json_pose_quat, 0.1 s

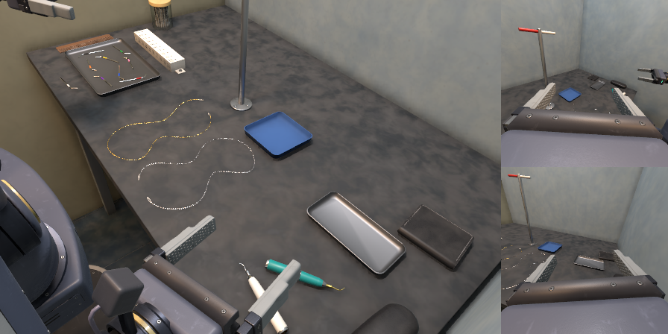R 266 -440 217, 99 9 -9, 11 -97 21, 110. L 383 95 302, 52 -85 -9, -85 -52 2, 110. Camera 104 -582 561, 53 47 -71, 70 -71 5
{"right": {"position": [0.266, -0.440, 0.217], "rotation": [0.039, 0.730, 0.112, 0.673], "gripper": 0.110}, "left": {"position": [0.383, 0.095, 0.302], "rotation": [0.336, 0.646, -0.357, 0.585], "gripper": 0.110}}

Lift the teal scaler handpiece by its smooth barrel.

{"left": {"position": [0.383, 0.095, 0.301], "gripper": 0.070}}
